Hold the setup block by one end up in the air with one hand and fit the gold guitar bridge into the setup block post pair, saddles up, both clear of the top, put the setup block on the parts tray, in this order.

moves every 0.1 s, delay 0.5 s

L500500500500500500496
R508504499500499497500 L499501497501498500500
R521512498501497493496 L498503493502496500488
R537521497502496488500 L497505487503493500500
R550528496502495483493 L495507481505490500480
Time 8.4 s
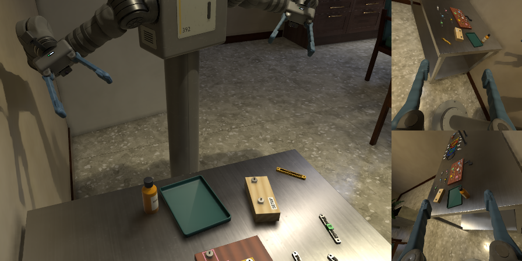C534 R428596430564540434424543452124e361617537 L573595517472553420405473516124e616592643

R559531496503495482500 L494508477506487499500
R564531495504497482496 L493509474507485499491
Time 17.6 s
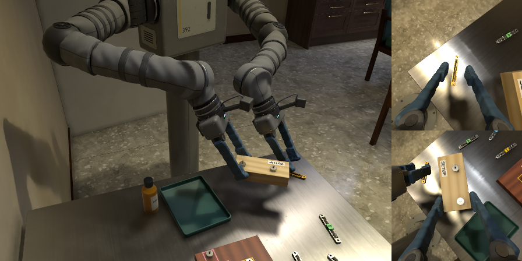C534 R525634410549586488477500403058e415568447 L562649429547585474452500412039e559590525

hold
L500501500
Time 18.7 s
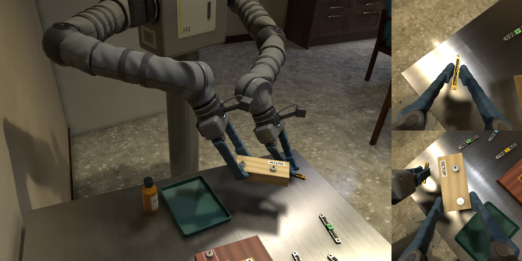C534 R525634410550586488477500403058e415568447 L563655429547584474452500412011e558592525

R500499500500499500500 L499472502500504500500
R500498501500496500500 L498461503500510500500
R501497502500492500500 L497459503500517500500
R502496504500487500500 L496464504501522500500
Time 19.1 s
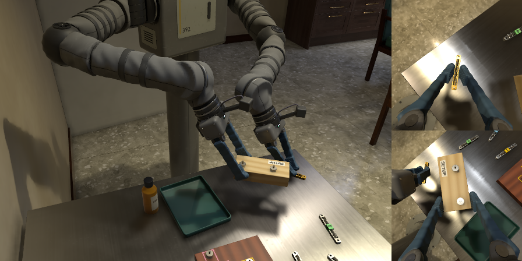C534 R525634410550586488477500403058e415568447 L563655429547584474452500412010e558592525

R503496505500483500500 L496469504501525500500e539490515
R504497506500481499500 L495473505500526500500
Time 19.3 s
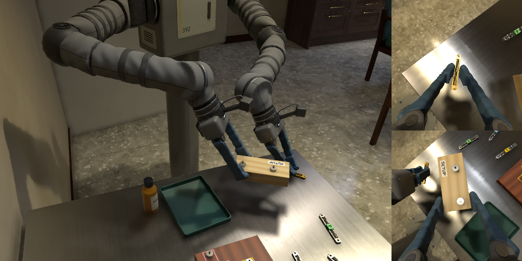C534 R525634410550586488477500403058e415568447 L563652429547584473451500413010e559591526

R504497507500480499500 L494475505500526500500
R504498507500480499500 L493476507500526500500
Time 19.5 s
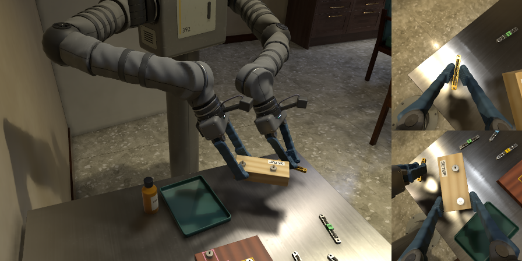C534 R525634410550586490480500402058e415568447 L562645430544584470444500417010e565590527

R504499508500479500500 L492475507500526500500
R504499508500479500500 L491476507500526501500
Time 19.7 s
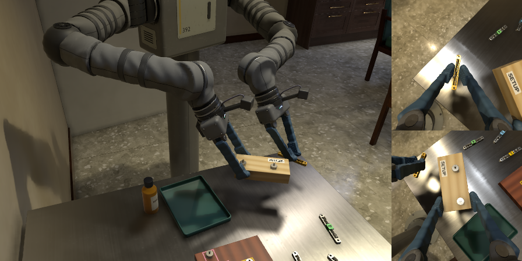C534 R525634411551586493486500401058e415568447 L562641430542584466437500423010e568589528

R504499508500479500500 L489477507501526501500
R504499507500479499500 L488478508501527500500
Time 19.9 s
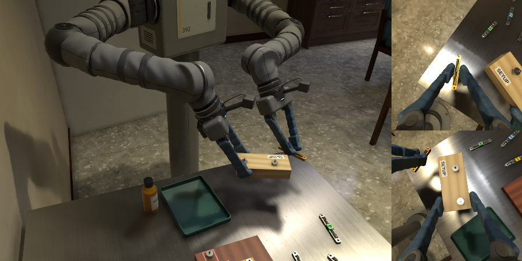C534 R526633412551586499497500400058e416568447 L561637431536584460426500433010e574588530

R504500507500479499500 L486479508500527500500
R504500507500479499500 L484480508500526500500
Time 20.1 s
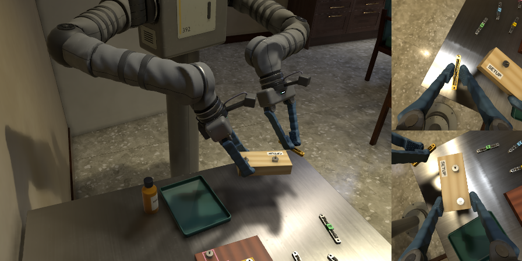C534 R526633413551586506511500401058e418569446 L560632432529584454415500447010e581586535

R504500507499479500500 L482482507500526501500
R503500507499479500500 L480485505500526501500
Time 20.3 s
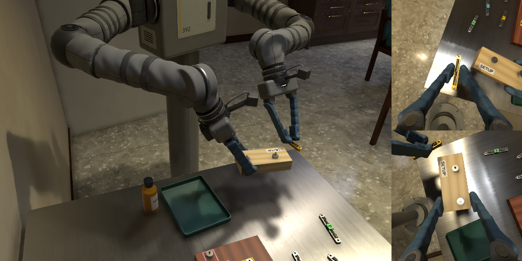C534 R527633415550586512522500403058e421569446 L558628433522584451409500459010e585586537

R504500508500480500500 L478488502500526500500
R503500508500480500500 L477493498500526500500
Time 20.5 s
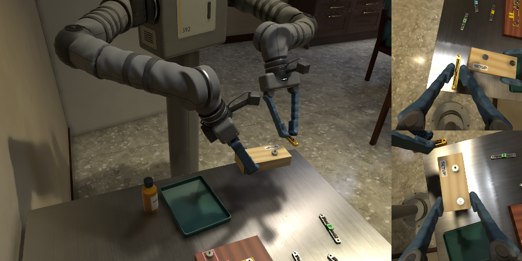C534 R527633415549586516531500405058e422569445 L557626434517585449405500469010e587585538

R503501508500479500500 L476497494500526500500
R503501507500479500500 L477501490500526501500
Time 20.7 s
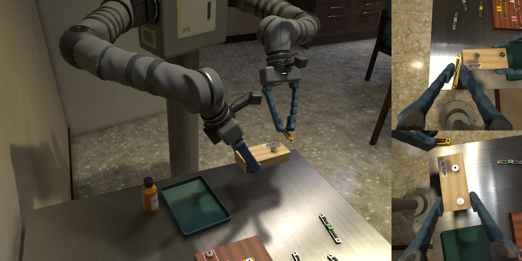C534 R528633417547586522542500409058e425569445 L554623436509584447401500483010e589585540

R503501507500479500500 L478504488500526501500
R504501507500480500500 L481506485499523500500
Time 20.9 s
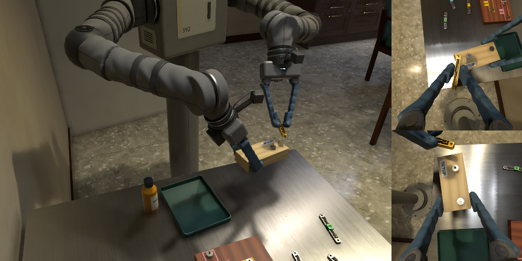C534 R529633418543586527554500416058e430569444 L550620436500585447400500501010e591585541

R503501507500481500500 L483508485499520500500
R503501507500484500500 L485509484499516500500
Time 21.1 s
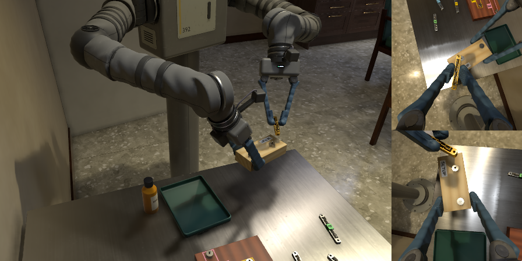C534 R529633419540586532563500422058e434569444 L546619436492585447401500515010e590585541

R503500506500487500500 L487509485500513500500
L491507489500509500500
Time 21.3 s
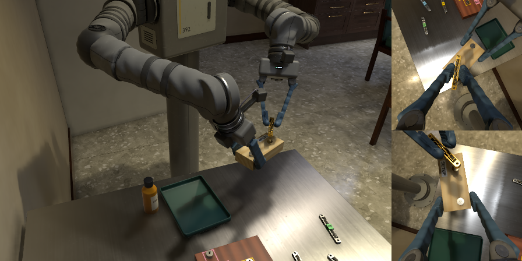C534 R530633420536586537572500430058e438569444 L543620434484585449404500529010e588586539

R501500502
hold
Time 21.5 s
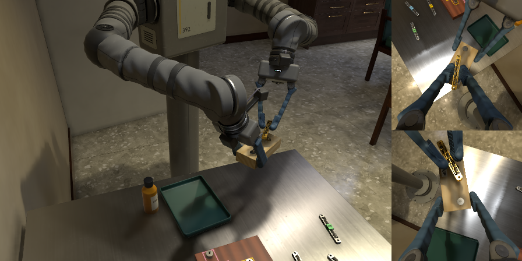C534 R530634421532586540579500439058e442568444 L540621432478585451409500540010e585587538

hold
hold
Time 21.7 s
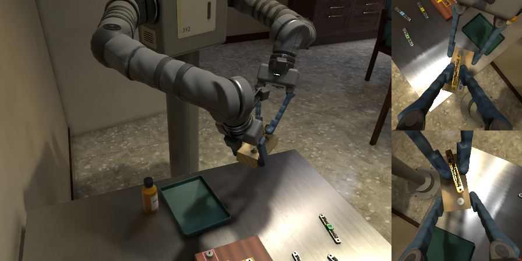C534 R531634422528586542584500445058e446568444 L538622429475585453412500548010e582588536

hold
L500501501499500500500
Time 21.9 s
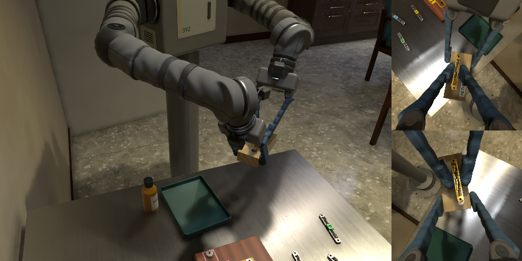C534 R531634423527586543585500448058e447568444 L537623428473585455414500551010e580588534

L500502501
hold
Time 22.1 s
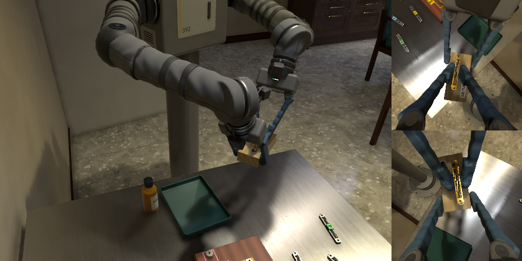C534 R531634423527586543585500448058e447568444 L537623428473585454414500551010e580588534

L500502500499500500500
L500503500
L500504500
L500504500
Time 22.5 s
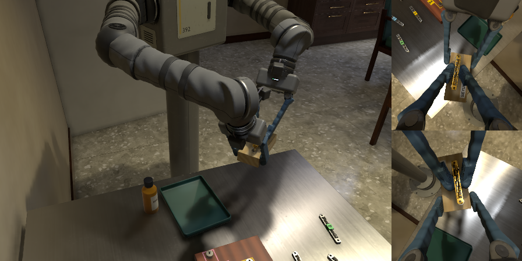C534 R531634423527586543585500448058e447568444 L536623428473584454414500551010e580588534

L500504500
hold
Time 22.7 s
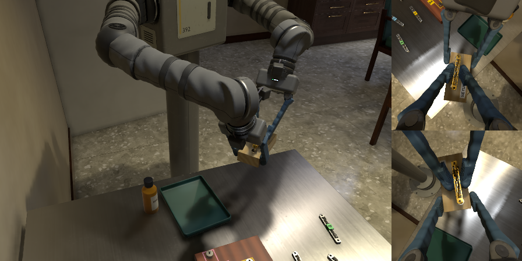C534 R531634423527586543585500448058e447568444 L536624428472584454414500551010e581589535

hold
hold
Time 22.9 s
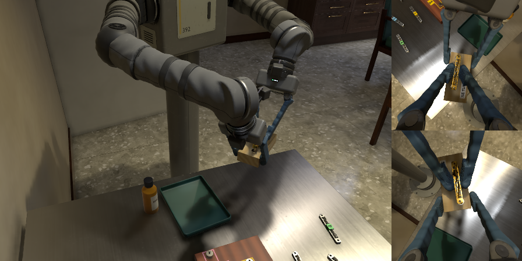C534 R531634423527586543585500448058e447568444 L536624428473584453414501551010e581589535

hold
L500501500
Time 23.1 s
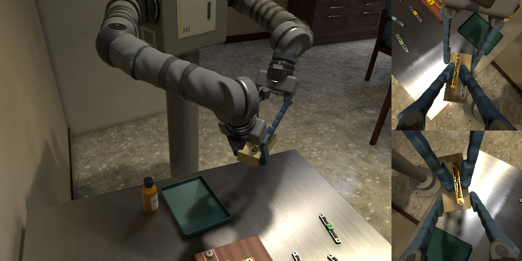C534 R531634423527586543585500448058e447568444 L536625428473584453414501551010e581590535

L500503500
L500505500
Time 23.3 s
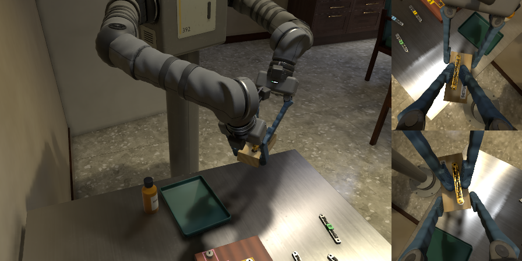C534 R531634423527586543585500448058e447568444 L536625428473584453414501551010e581590535

R500499500501499500500 L500505500
L500504500
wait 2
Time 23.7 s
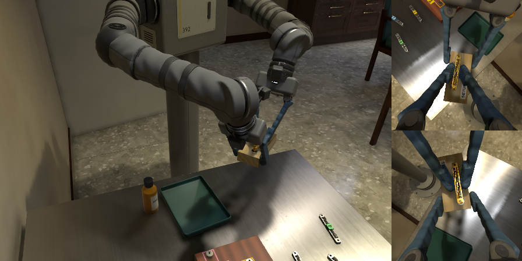C534 R531634423527586543585500448058e447568444 L536626428473584453414501551010e581590535

R501499500500500499500
hold
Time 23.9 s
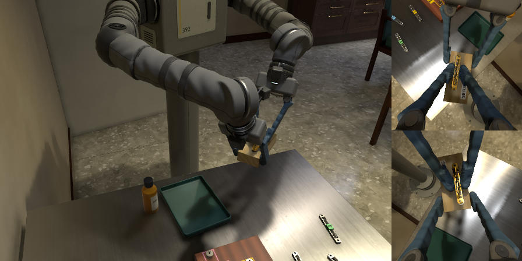C534 R531634423527586543585500448058e447568444 L536626428473584453414501551010e581590535

hold
L499501500500500500500
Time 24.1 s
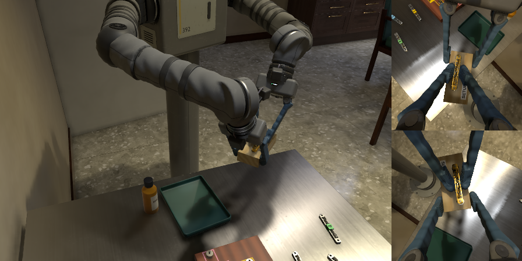C534 R531634423526586544586500448058e448568445 L536627428473584453414501551010e581591535

hold
hold
L500501500500500500516
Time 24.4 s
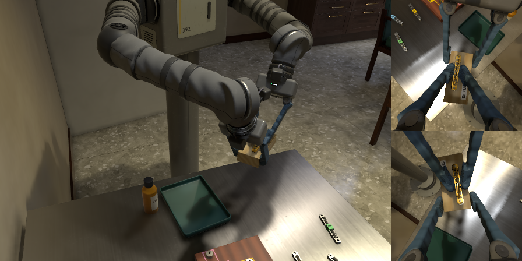C534 R531634423526586544586500448058e448568445 L537627428473584453414501551010e581591535

hold
hold
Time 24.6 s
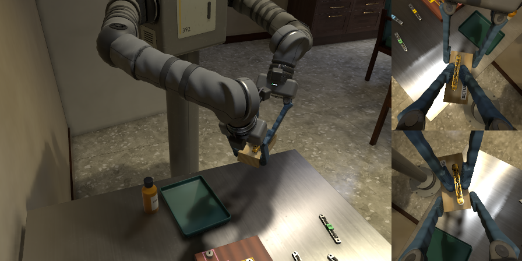C534 R531634423526586543586500448058e448568444 L537627428473584453414501551010e581591535

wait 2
R499500500
hold
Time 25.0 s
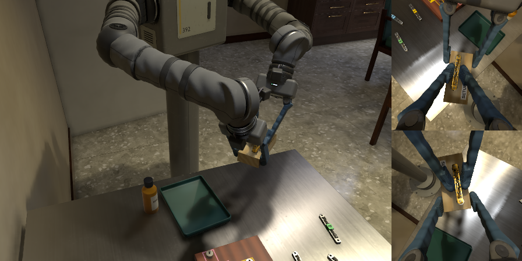C534 R531634423526586543586500448058e448568444 L537627428473584453414501551010e581591536

hold
L501489505
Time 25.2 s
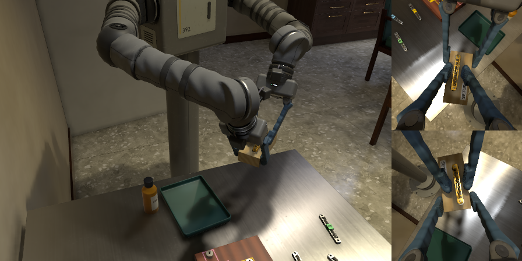C534 R531634423527586544586500448058e448568444 L537627428473584453414501551027e581591536

L501479512
L500467523
R499499500501501500500 L496463534500499500500
R497499499500505500500 L492464543
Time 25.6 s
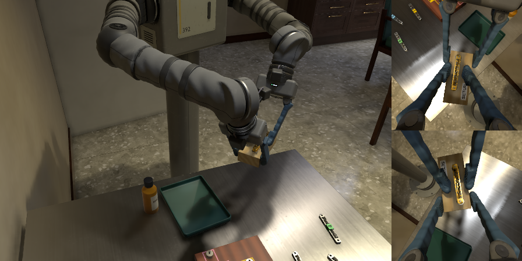C534 R531634423527586544586500448058e447568444 L537627428473584453414501551027e581591536

R493499498500511500500 L488469547501498500500
R489499497500517500500 L488477543501498500500
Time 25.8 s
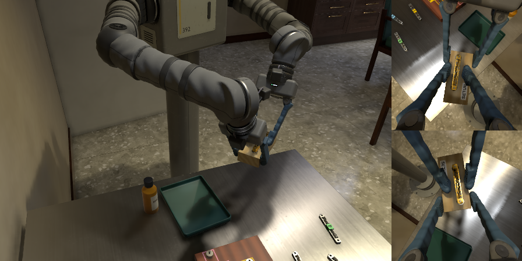C534 R531634423527586544586500448058e447568444 L537627428473584453414501551027e581591536

R486500495501522500500 L488485535
R485500495501524499500 L492492523
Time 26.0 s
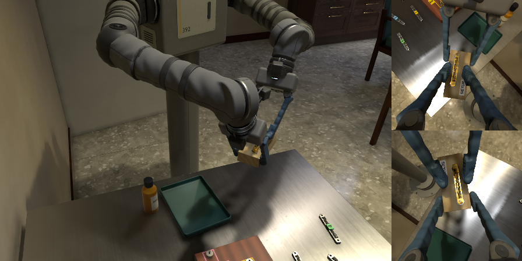C534 R531634423527586544586500448058e447568444 L537621432473584452414501551027e586588538

R484500495501525499500
R483500495501526499500
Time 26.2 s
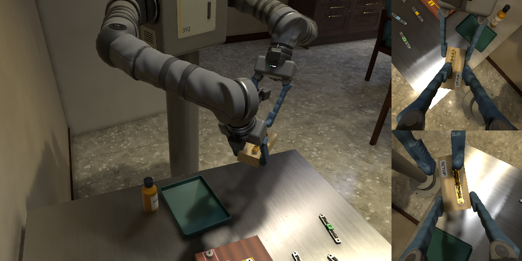C534 R531634423528586543584500446058e445568444 L536615439474584452413502550027e591586541

R483499494501526499500
R483499494501526500500
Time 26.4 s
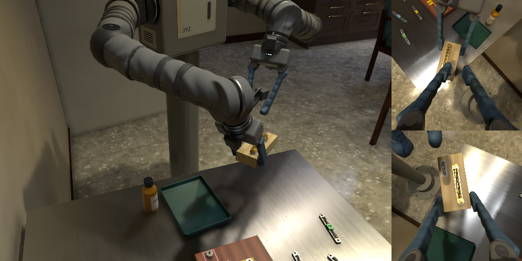C534 R529634422531586540579500438058e439568444 L534611445475584451413502549027e594584544

R484500494500526500500
R483500495500526500500
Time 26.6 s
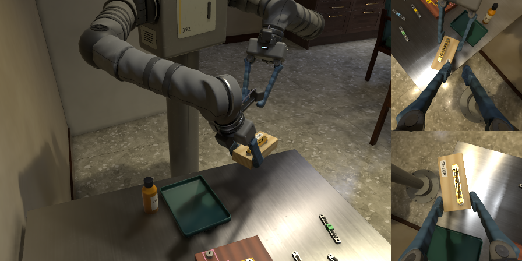C534 R527634422535586537572500431058e435569444 L533610448475584451412502548027e595584544

R483501495500526499500
R483500494501525499500
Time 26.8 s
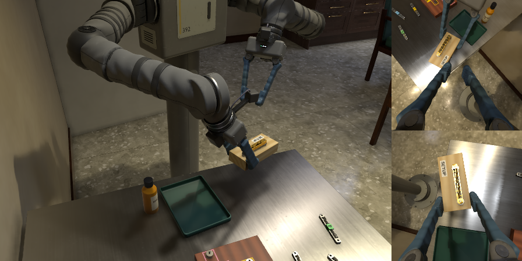C534 R525634421540586531562500421058e428570445 L532610450475584452413501548027e595584545

R483501494501525499500
R483501494501525499500e473496510
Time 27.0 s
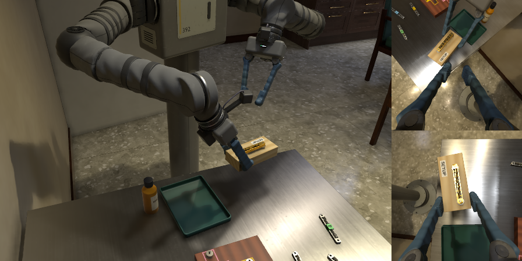C534 R521634420545586524547500411058e419570446 L532610450474584452413501549027e595584544

R483501495500526499500
R483501495500526500500
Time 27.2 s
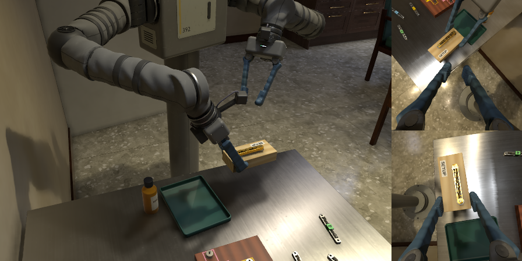C534 R519635419548586517533500406058e413570448 L532610450474584452413501549027e595584544

R482501495500526500500
R482501494500526500500
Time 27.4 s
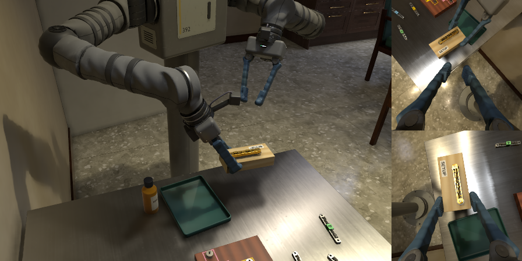C534 R517635418550586512523500403058e410570448 L532610450474584452413501549027e595584544

R482501494500526499500
R482502494500526499500
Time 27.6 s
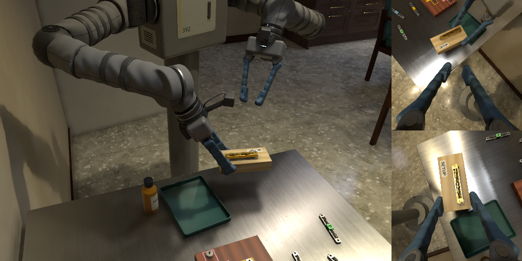C534 R513635417551586503506500400058e404570451 L532610450474584452413501549027e595584544

R482502494500526500500
R482503494500526500500
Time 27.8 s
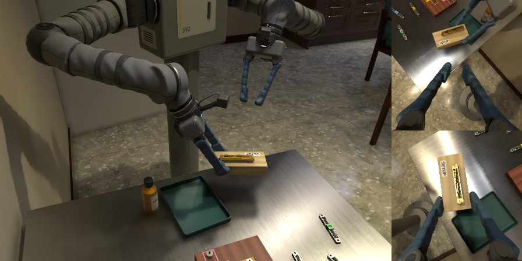C534 R511636416551586496492500400058e401569452 L532610450474584452413501549027e595584544

R482503494500526500500
R482503494500526500500
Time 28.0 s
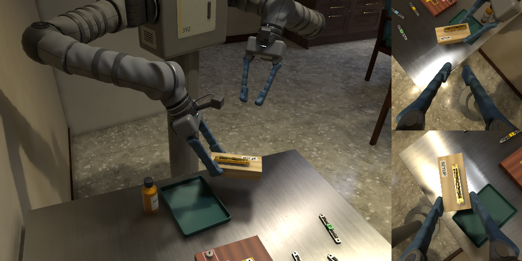C534 R508636415550586489478500403058e398569453 L532610450474584452413501549027e595584544

R482504495500526500500
R483504495500526500500
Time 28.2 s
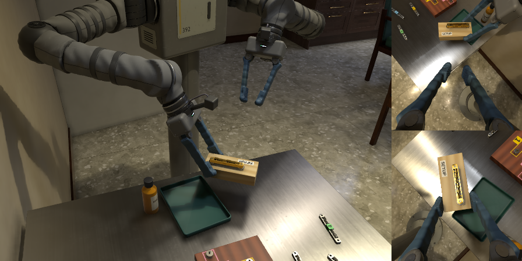C534 R505636414548586481464500407058e395569455 L532610450474584452413501549027e595584544

R483505495500526500500
R483506495500526500500
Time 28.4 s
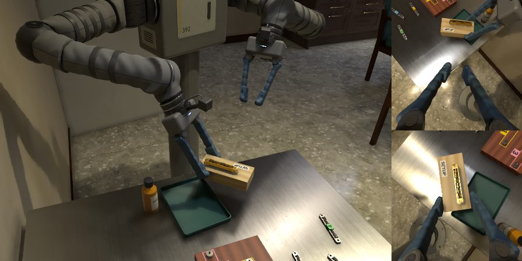C534 R502637413544586475451500413058e394569455 L532610450474584452413501549027e595584544

R484508495500525500500
R483512496499521500500
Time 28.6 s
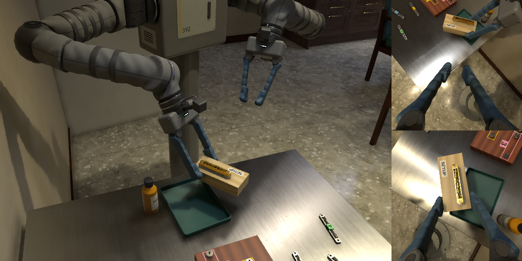C534 R499637412541586469439500421058e393570456 L532610450474584452413501549027e595584544

R483515496499517500500
R487513497
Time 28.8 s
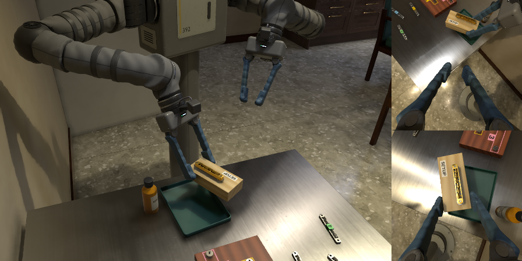C534 R497638412537586465431500428058e393570456 L532610450474584452413501549027e595584544

hold
R497503499500502500500
